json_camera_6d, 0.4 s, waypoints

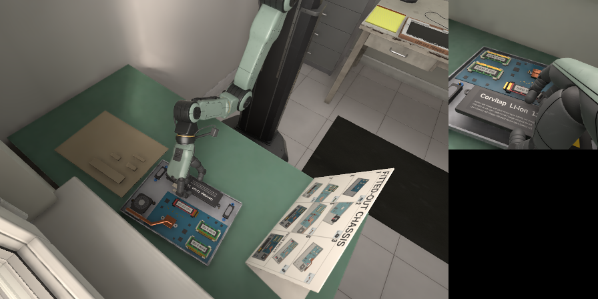R -102 130 879, 28 71 64, -52 68 -52, 29, tips 22 24 132, 23 89 132, 8 54 76, -13 52 68. Base. Camera 836, 7 -56 -82
{"arm": {"position": [-0.102, 0.130, 0.879], "rotation": [0.808, 0.186, -0.559, -0.518, 0.677, -0.524], "gripper": 0.029, "thumb": [0.022, 0.024, 0.132], "index": [0.023, 0.089, 0.132], "middle": [0.008, 0.054, 0.076], "ring": [-0.013, 0.052, 0.068]}, "base": [0.000, 0.000, 0.000]}

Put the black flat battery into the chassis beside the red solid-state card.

{"arm": {"position": [-0.103, 0.136, 0.883], "rotation": [0.815, 0.177, -0.552, -0.506, 0.682, -0.528], "gripper": 0.014, "thumb": [0.024, 0.040, 0.127], "index": [0.025, 0.074, 0.127], "middle": [0.008, 0.054, 0.076], "ring": [-0.013, 0.052, 0.068]}, "base": [0.000, 0.000, 0.001]}
